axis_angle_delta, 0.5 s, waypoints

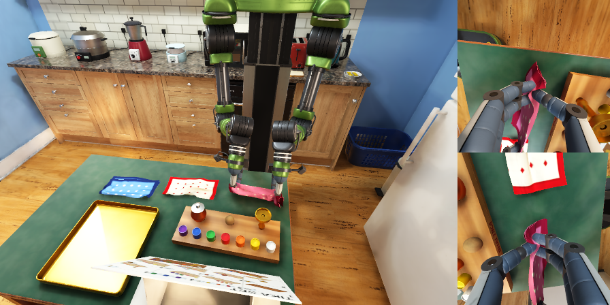R 545 -87 885, 0 -1 -100, -99 10 0, 0, tips 0 -4 141, 12 6 144, -12 7 144. L 564 71 889, 0 0 -100, 100 1 0, 0, tips 0 5 141, 12 -6 144, -12 -6 144. Base. Camera 1145 -21 1534, -77 -12 -63, -15 99 0

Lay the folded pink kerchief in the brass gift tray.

right position: -4.4 0.0 5.6; rotation: 0.04 -0.12 0.99 2.0; thumb: 0.0 1.7 -0.9; index: 0.0 -1.3 -0.7; middle: 0.0 -1.6 -0.8
left position: -6.3 0.4 5.1; rotation: -0.05 -0.07 1.00 3.2; thumb: 0.0 -1.6 -0.9; index: 0.0 1.4 -0.6; middle: 0.0 1.3 -0.6
base: 0.0 0.0 0.0
